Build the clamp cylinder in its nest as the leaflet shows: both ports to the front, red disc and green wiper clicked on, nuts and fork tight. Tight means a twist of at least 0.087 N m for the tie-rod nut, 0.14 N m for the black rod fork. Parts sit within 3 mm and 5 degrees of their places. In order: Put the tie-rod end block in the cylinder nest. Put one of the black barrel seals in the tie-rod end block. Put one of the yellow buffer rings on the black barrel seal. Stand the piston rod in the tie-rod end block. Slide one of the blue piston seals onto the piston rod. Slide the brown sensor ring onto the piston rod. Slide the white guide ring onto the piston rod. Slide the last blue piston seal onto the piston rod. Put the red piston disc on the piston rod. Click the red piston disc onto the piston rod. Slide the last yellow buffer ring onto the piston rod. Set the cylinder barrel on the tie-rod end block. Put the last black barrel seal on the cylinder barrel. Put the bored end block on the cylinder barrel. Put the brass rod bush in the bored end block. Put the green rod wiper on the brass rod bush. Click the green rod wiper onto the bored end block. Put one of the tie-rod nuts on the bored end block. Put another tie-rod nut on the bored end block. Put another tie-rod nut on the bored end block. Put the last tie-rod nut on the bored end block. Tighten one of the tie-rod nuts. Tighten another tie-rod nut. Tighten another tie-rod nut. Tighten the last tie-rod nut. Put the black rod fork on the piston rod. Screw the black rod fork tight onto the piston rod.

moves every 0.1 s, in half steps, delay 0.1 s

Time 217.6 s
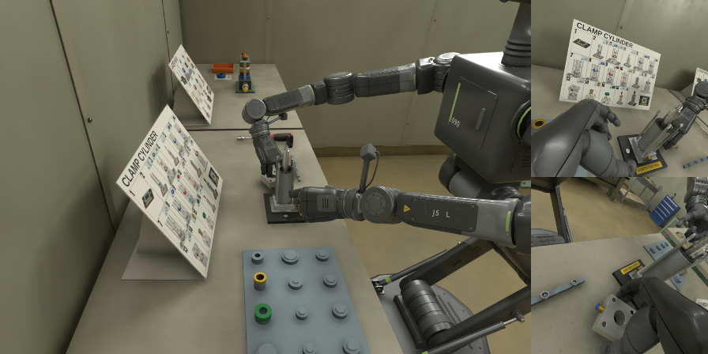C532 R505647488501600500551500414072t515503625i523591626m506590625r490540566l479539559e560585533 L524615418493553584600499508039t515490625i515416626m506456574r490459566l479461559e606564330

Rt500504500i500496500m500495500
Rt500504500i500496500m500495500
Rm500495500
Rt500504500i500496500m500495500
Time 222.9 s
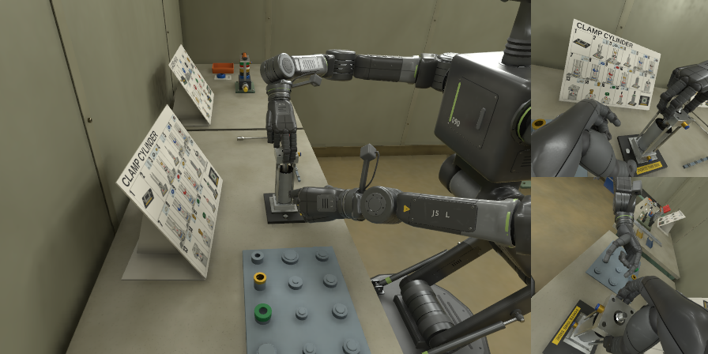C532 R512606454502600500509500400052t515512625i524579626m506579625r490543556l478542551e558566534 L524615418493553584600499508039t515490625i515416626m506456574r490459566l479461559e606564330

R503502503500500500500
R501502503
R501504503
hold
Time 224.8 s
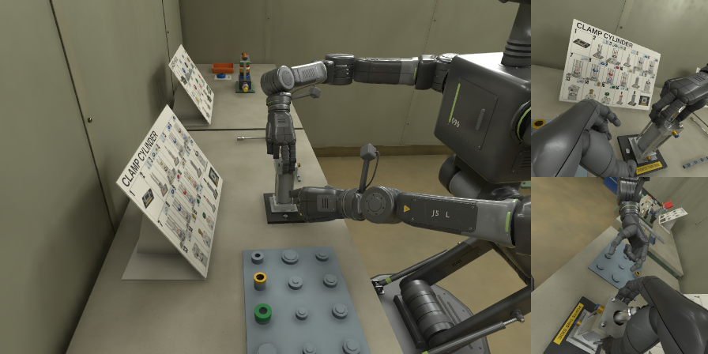C532 R512614454502600500508500400058t515509624i524582625m507582625r490543556l478542551e558569534 L524615418493553584600499508039t515490625i515416626m506456574r490459566l479461559e606564330

Rt500492500i500509500m500509500r500498506l500499504
Rt500496500i500506500r500499504l501497504
Rr500497504l501498505
Rr500498503
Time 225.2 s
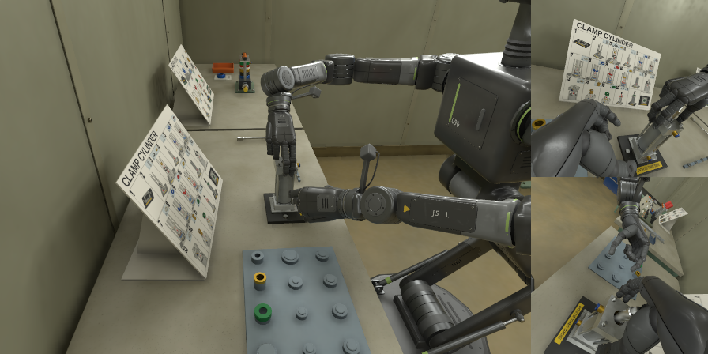C532 R512614454502600500508500400076t515501625i524591625m507591625r490541560l478540555e558570535 L524615418493553584600499508039t515490625i515416626m506456574r490459566l479461559e606564330

Rr500499503
Rr500500502l500500502
hold
Rr500501501
Rr500501501
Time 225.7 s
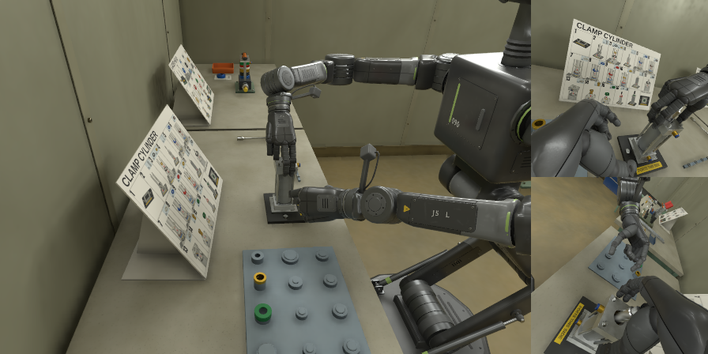C532 R512614454502600500508500400076t515501625i524592625m507592625r490539565l478539560e558570535 L524615418493553584600499508039t515490625i515416626m506456574r490459566l479461559e606564330

Rr500501501
R502482501r500500501 L492504488497500501500
R502454501 L473514462491500501500t500499500r500500499
R501430503e498462495 L456522440487500501500i500501500r500501500
R502418505499504497500t500505500i500498500m500497500l501500499e501456498 L444526426483498499500t500496500i500504500e454418546
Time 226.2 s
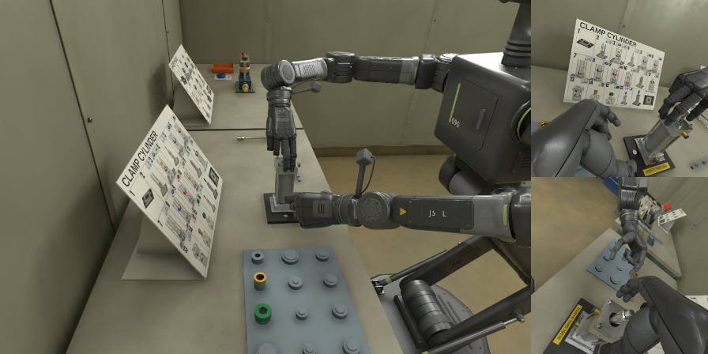C532 R512608454502600500508500400076t515501625i524592625m507592625r490540566l478539560e558568534 L520617413493556583600500508039t515490625i515416626m506456574r490460566l479461559e604559331

R502416510496508494500t500502500m500498500l501500500e503460503 L441530418481498498500r500500501e458450543
R503432519491516490500t500503500m500498500 L439532413481500498500t500496500i500504500e461482536
R503456529487524486500t501512500i500493500m500493499r500501498l500501498 L439532413481500498500t500497500i500505500e464506528
R505476535486530483500t500501500i500499500m500499500r500501501l499500500 L440532416481500498500t500496500i500505500e467522521
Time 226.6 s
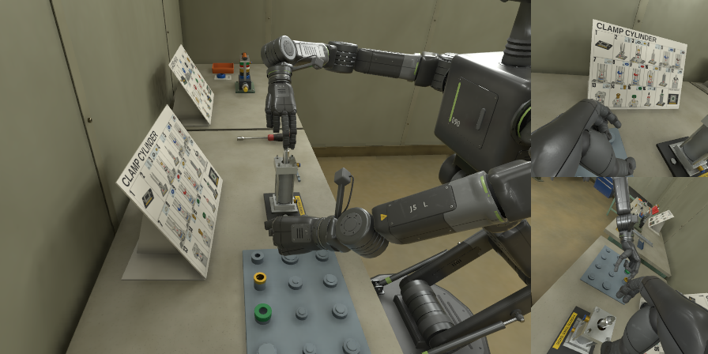C532 R512594456507600496500496400071t515504625i524590625m507590625r490540566l479539559e558560536 L508624396494566575600500508033t515486625i515421626m506456574r490460566l479461559e595547340

R504486536484532482500t500508500i500495500m500495500r500501499l500500499 L442536421483498499500i500505500e466536523
R505492535484530482500t500498500i500499500m500500501r500500502l500500501 L454546439487498501500t500496500e469552517
R505502535484530482500i500498500m500498500 L470558459489498500500t500499500i500503500r500500499e477560512
R506508533486530483500l500500501 L487542479t500499499i500502499m500500499l500500499e487546505
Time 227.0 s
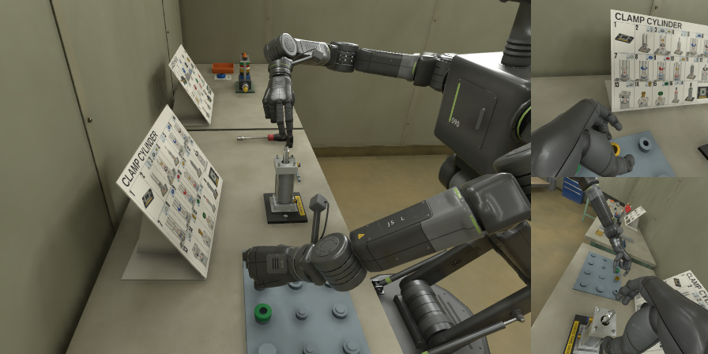C532 R513591462517597482478486403060t515510625i524585625m507585625r490540566l479539559e562562546 L497633381494573568600500508027t515482625i515426626m506456574r490460566l479461559e589554344

R506510533486530481500t500499500 L497514492t500499500m500501500l501500500
R506514533484530480500i500499500 L502498501t500498500i500499500m500500501
R506516533484530482500 Lm500500501l500500501
R505520530486530483500
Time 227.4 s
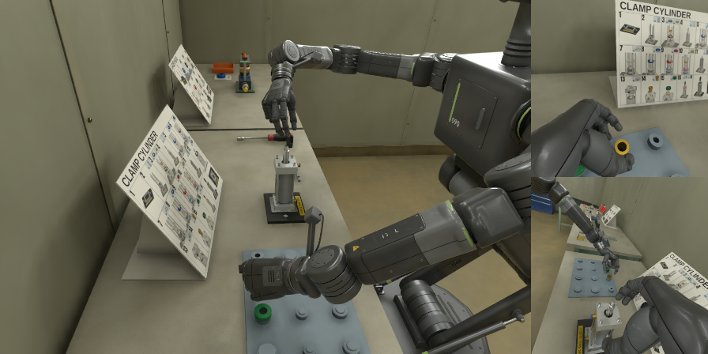C532 R514594468524592468456481412061t515509625i524585625m507585625r490540566l478539560e567566556 L496637379494574567600500509024t515481624i516427625m506457574r490460566l479461559e588559344

R505520530486532483500t500499500
R506522531484532482500t500504500i500498500m500498500r500500499l500500499
R508524532484530482500t500501500i500499500m500499500l501500500
R506524531486530483500t500504500i500498500m500498500
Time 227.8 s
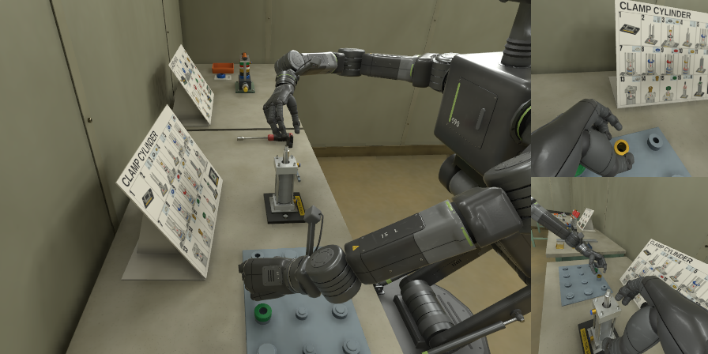C532 R515598473526584453435479427059t515510625i524584625m507584625r491540566l478539559e574571565 L496637379494574567600500509024t515480625i516426626m506456574r490460566l478461560e588559344

R506524531486530483500t500499500i500501500m500501500
R506526531486530483500e534508532
R507526529484530482500e536504533
R507524529484530482500
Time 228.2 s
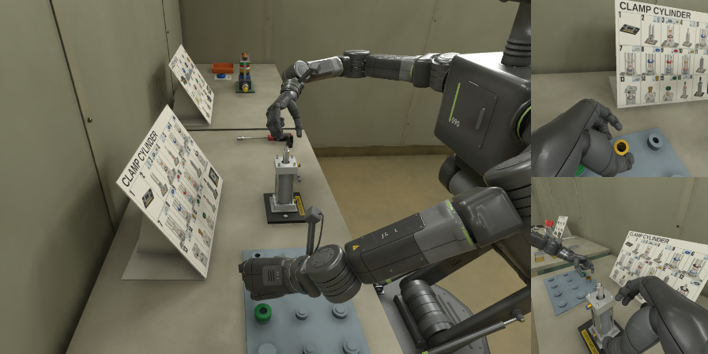C532 R516603479525576439419482444059t515510625i524584625m507584625r491540566l479539559e581574572 L496637379494574567600500509024t515480625i516426626m506456574r490460566l478461560e588559344

R509526530486530483500
R509524530486530483500
R509526530486530483500
R507526529484530482500
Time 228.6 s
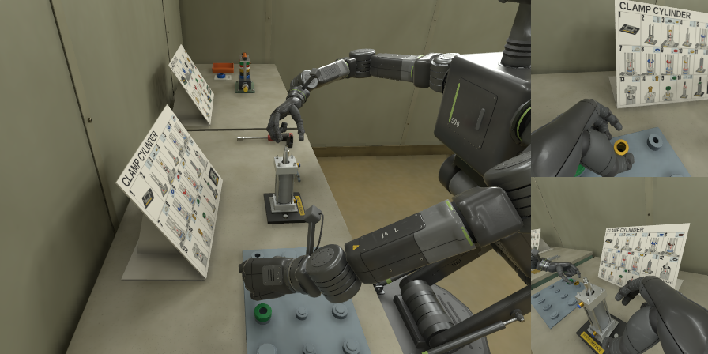C532 R517608485519566427407488464060t515510625i524584625m507585625r491540566l479539559e589575578 L496637379494574566600500509024t515480625i516426626m506456574r490460566l478461560e588559344

R507526529484530482500
R508524527486530483500
R509522525487528484500
R508514517491518490500
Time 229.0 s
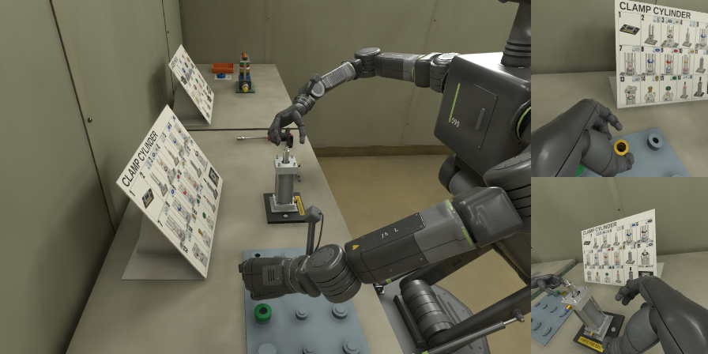C532 R517614490510555417401497486060t515510625i524584625m507585625r491540566l479539559e595575582 L496637379494574566600500509024t515480625i516426626m506456574r490460566l478461560e588559344

hold
hold
R501498498500500500500
hold
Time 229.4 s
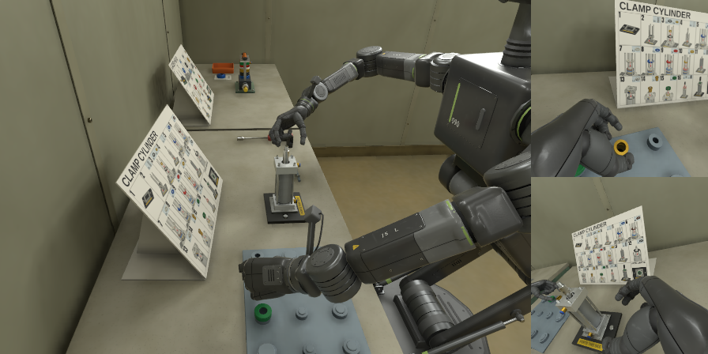C532 R518615491508553415400500491060t515510625i524584625m507585625r491540566l479539559e597574584 L496637379494574566600500509024t515480625i516426626m506456574r490460566l478461560e588559344

hold
L503474499
L503450499e511468494
R502496501 L502434501e513466490
L502438501e514466493
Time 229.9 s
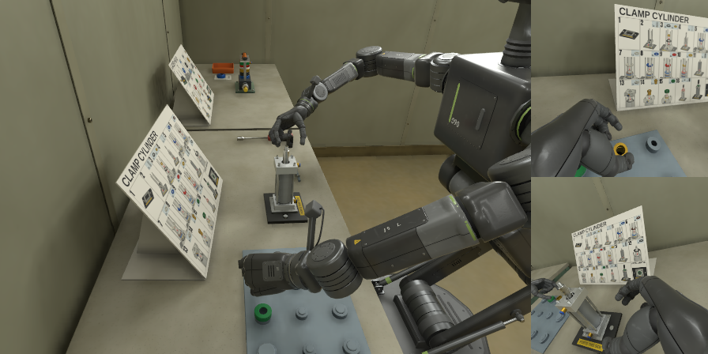C532 R518615491508553415400500491060t515510625i524584625m507585625r491540566l479539559e597574584 L496633379494574567600500509024t515480625i516426626m506456574r490460566l478461560e589556344

L503460499e509480495
hold
Lr500500501
hold
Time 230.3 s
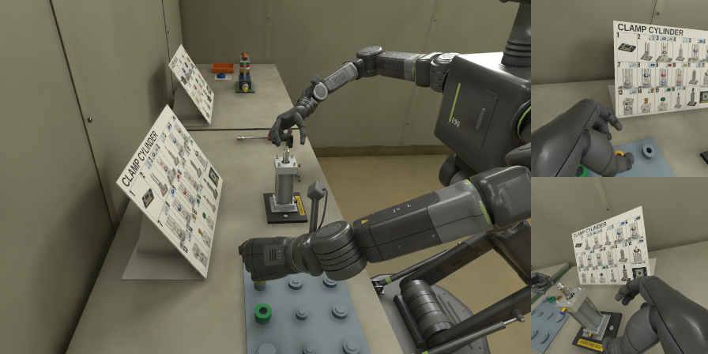C532 R518615491508553415400500491060t515510625i524584625m507585625r491540566l479539559e597574584 L496625379494575566600500509024t515480625i516426626m506456574r490460566l478461560e591552342

hold
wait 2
L499496502
L495494507502500505500
L487490514502500510500
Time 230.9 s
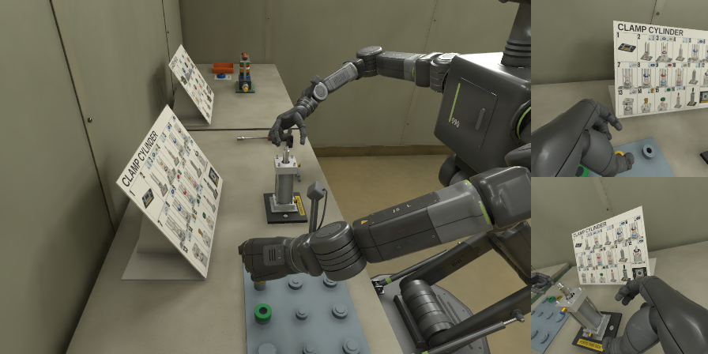C532 R518615491507553415400500491060t515510625i524584625m507585625r491540566l479539559e597574584 L496624379494574566600500509024t515480625i516426626m506456574r490460566l478461560e591552342

L482486521504500515500e497510503
L476480527506500518500
L470476529507496520500
L468476530506494522500e496526500
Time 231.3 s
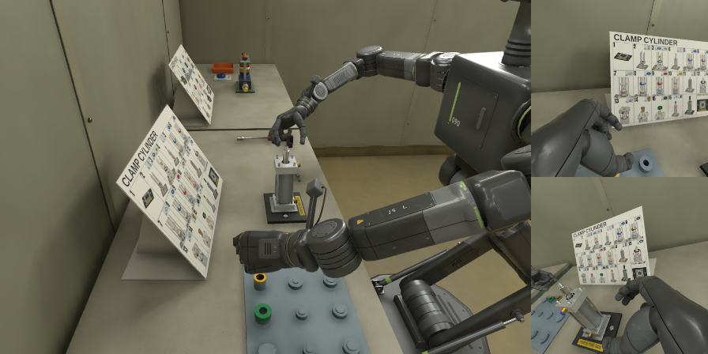C532 R518615491507553415400500491060t515510625i524584625m507585625r491540566l479539559e597574584 L492622383487572568599509509024t515480625i516426626m506456574r490460566l478461560e590554343

L464472528505492524500e495526502
L462470527505490524500e492532503
L464474524504486521500e495536502
L466480518503484519500e497536503
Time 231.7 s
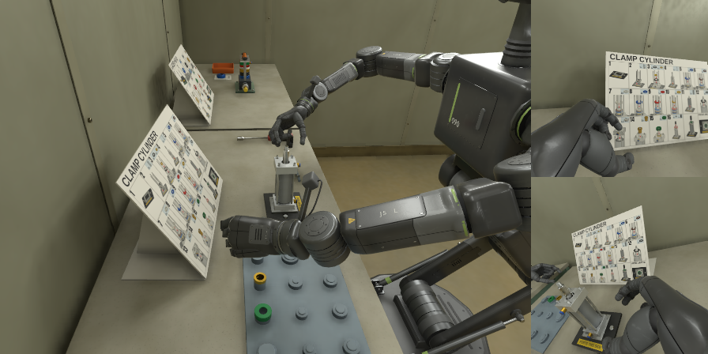C532 R518615491507553415400500491060t515510625i524584625m507585625r491540566l479539559e597574584 L484617389473566570596524515024t515480625i516426626m506456574r490460566l478461560e589560343

L470484513503484514500e497540503
L475490509501484507500e499544502
L481496505501486503500e502544501
L489504500499488497500e504544500
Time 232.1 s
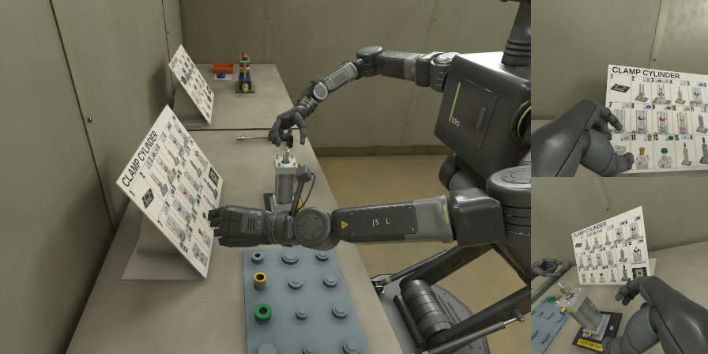C532 R518615492507553415400500491060t515510625i524584625m507585625r491540566l479539559e597574584 L477614392460562567591532525024t515480625i516426626m506456574r490460566l478461560e588567344

L498512490498490490500e508542497
L508522477496494485500e514536493
L520530467493498480500e515530489
L533534460493502475500e522524485
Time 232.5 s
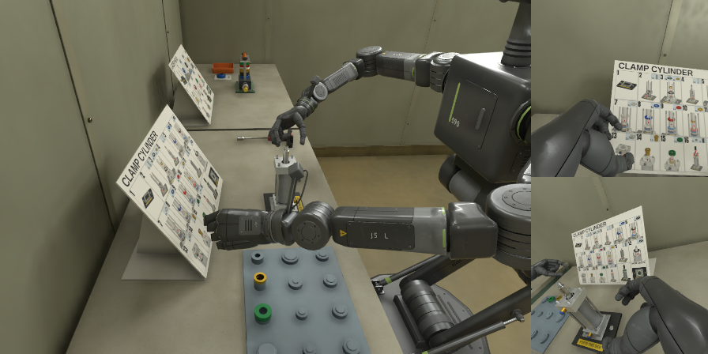C532 R518615492507553415400500491060t515510625i524584625m507585625r491540566l479539559e597574584 L475616390459565563591527531024t515480625i516426626m506456574r490460566l478461560e590575343

L543532460494508473500e525522482
L549524467496514474500e525518482
L552516474499518478500
L551508483501520483500
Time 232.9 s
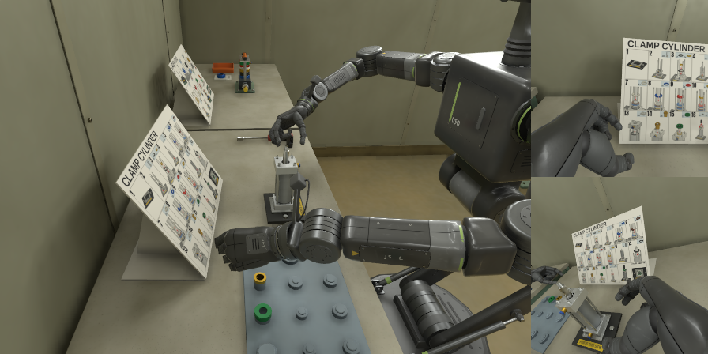C532 R518615491507553415400500491060t515510625i524584625m507585625r491540566l479539559e597574584 L484623382474574562596511526024t515480625i516426626m506456574r490460566l478461560e595579340

L546502485501520487500
L539498490503518493500
L529496493502514494500
L519496497502510496500
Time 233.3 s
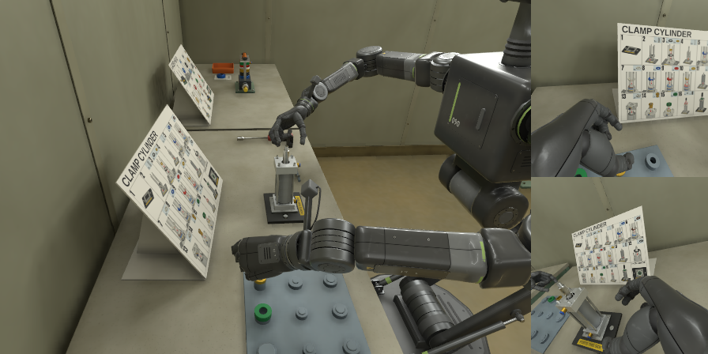C532 R518615491507553415400500491060t515510625i524584625m507585625r491540566l479539559e597574584 L493625379490575565599502514024t515480625i516426626m506456574r490460566l478461560e599581337

L510496498
hold
hold
hold
L502522501
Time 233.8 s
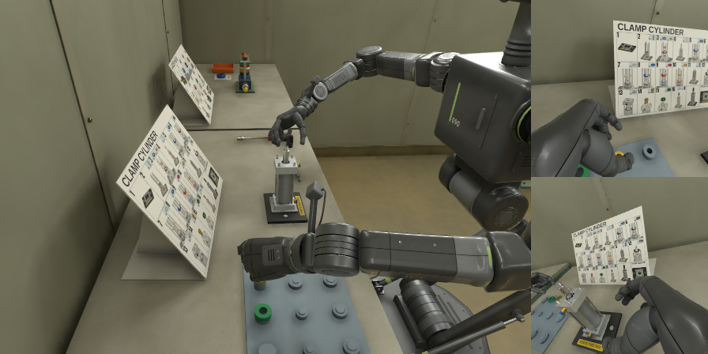C532 R518615491507553415400500491060t515510625i524584625m507585625r491540566l479539559e597574584 L496625379494575566600500509024t515480625i516426626m506456574r490460566l478461560e600582336

L504546500
L504562500502502501500
L503556499
L504536502
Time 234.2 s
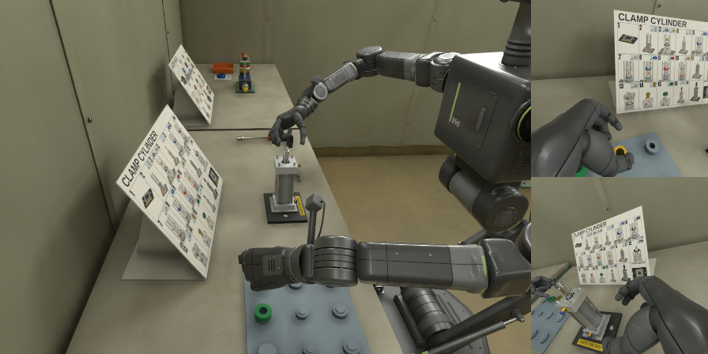C532 R518615491507553415400500491060t515510625i524584625m507585625r491540566l479539559e597574584 L496632379494574567600500509024t515480625i516426626m506456574r490460566l478461560e600586337

L502512501
L502498501
hold
hold
L501514498499500497500
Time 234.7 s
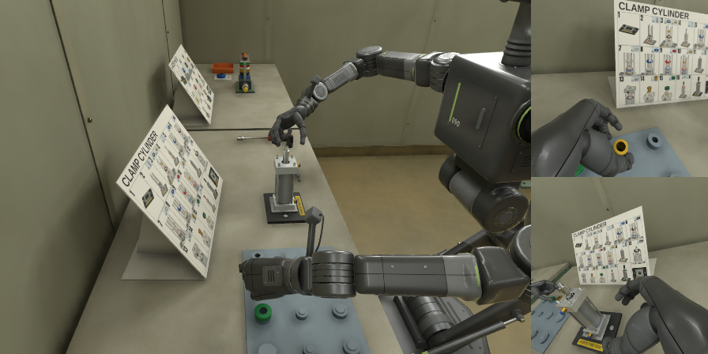C532 R518615491507553415400500491060t515510625i524584625m507585625r491540566l479539559e597574584 L496637379494574567600500508024t515480625i516426626m506456574r490460566l478461560e600589338

L501528498499498497500
L502530501
L502520501
L502510501
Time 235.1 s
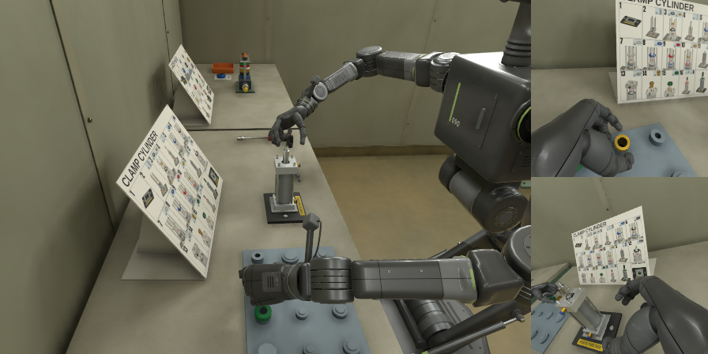C532 R518615491507553415400500491060t515510625i524584625m507585625r491540566l479539559e597574584 L496642379495574567600499509024t515480625i516426626m506456574r490460566l478461560e599591340

hold
hold
Lt500497500i500503500
Lt500495500i500506500
hold
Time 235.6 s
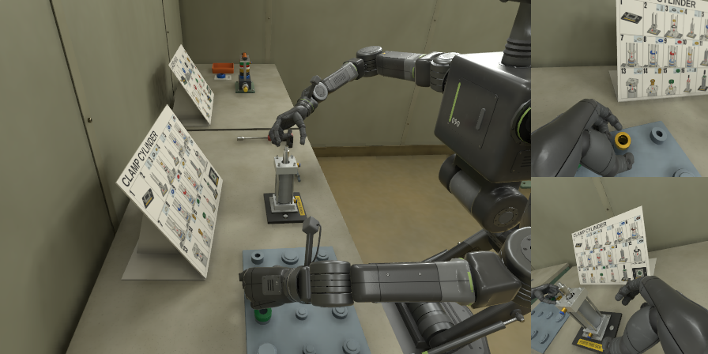C532 R518615491507553415400500491060t515510625i524584625m507585625r491540566l479539559e597574584 L496643379494574567600499509024t515480625i516426626m506456574r490460566l478461560e599592340

Lt499495500i499506500
Lt499496500i499506500
Lt500496500i500506500
Lt500495500i500501500
